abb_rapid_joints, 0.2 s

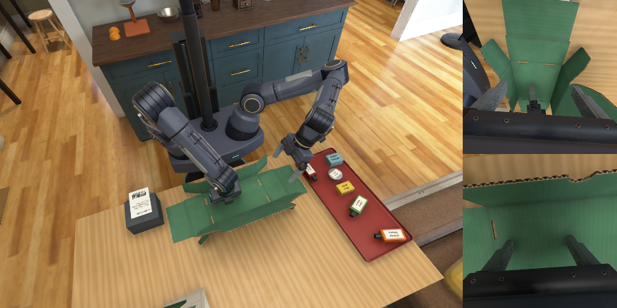R joints -27 42 -7 105 -12 51 32, 386 -62 17, -19 0 -98, 1 100 0, 90. L joints 59 51 92 106 -47 78 -46, 413 168 151, -1 -45 -89, 100 -1 -1, 110. Torso joints 426. Base. Camera 849 -153 901, -60 17 -78, 35 93 -6
T_ROB_R: MoveAbsJ [-26.8,42.0,-7.1,105.5,-12.2,51.1,32.5], vmax, fine, tool0;
T_ROB_R: g_MoveTo 89.9;
T_ROB_L: MoveAbsJ [59.2,51.1,92.4,106.2,-46.7,77.6,-46.3], vmax, fine, tool0;
T_ROB_L: g_MoveTo 110.0;
Set_torso [425.8];
Set_base [0.0,0.0,0.0];

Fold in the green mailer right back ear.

T_ROB_R: MoveAbsJ [-27.0,41.9,-7.2,105.7,-12.3,50.6,32.7], vmax, fine, tool0;
T_ROB_R: g_MoveTo 90.0;
T_ROB_L: MoveAbsJ [59.2,51.1,92.4,106.3,-46.7,77.5,-46.3], vmax, fine, tool0;
